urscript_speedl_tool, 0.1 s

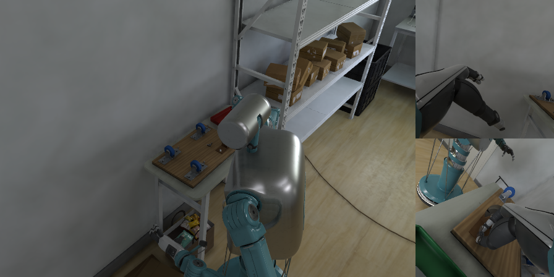R 146 1276 1580, 0 100 0, -51 -1 -86, 5, tips 13 33 124, 15 62 126, 6 43 74. L -152 1154 835, -12 47 88, 91 40 -9, 96, tips 15 12 123, 21 -106 124, 4 -106 125. Base. Camera 1316, 0 63 78, 100 0 0

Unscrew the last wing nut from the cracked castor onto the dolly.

speedl(in_tool([0.000, 0.000, 0.000, 0.00, 0.00, 0.00]), a=5) # right
rq_move(245) # right
set_thumb([0.000, 0.000, 0.000]) # right
set_index([0.000, 0.000, 0.000]) # right
set_middle([0.000, 0.000, 0.000]) # right
speedl(in_tool([0.000, 0.000, 0.000, 0.00, 0.00, 0.00]), a=5) # left
rq_move(0) # left
set_thumb([0.000, 0.000, 0.000]) # left
set_index([0.000, 0.000, 0.000]) # left
set_middle([0.000, 0.000, 0.000]) # left
set_base([0.000, 0.000, 0.00])
